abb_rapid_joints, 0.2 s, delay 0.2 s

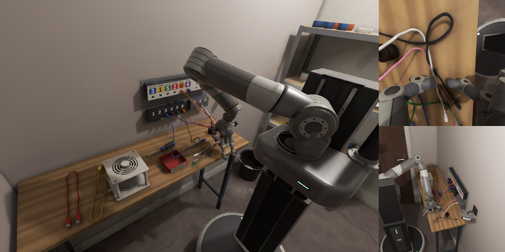R joints 58 74 -51 123 -55 -58 -72, -56 -436 855, 1 -17 -99, 14 98 -16, 23, tips 0 -24 157, 30 125 156, 0 22 160, -30 120 161. Torso joints 918. Base. Camera 655 163 1562, -52 -66 -55, -81 58 7
MoveAbsJ [58.4,73.6,-51.2,122.6,-55.4,-58.0,-72.4], vmax, fine, tool0;
g_MoveTo 23.4;
Set_thumb [0.0,-24.3,157.3];
Set_index [30.3,125.3,156.4];
Set_middle [0.0,22.3,160.0];
Set_ring [-30.3,120.1,161.0];
Set_torso [918.3];
Set_base [0.0,0.0,0.0];

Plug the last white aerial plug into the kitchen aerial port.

MoveAbsJ [57.1,71.6,-52.5,124.4,-56.9,-58.2,-71.8], vmax, fine, tool0;
g_MoveTo 22.3;
Set_thumb [0.0,-24.6,157.6];
Set_index [30.3,124.1,157.0];
Set_middle [0.0,22.2,160.1];
Set_ring [-30.3,122.6,158.5];
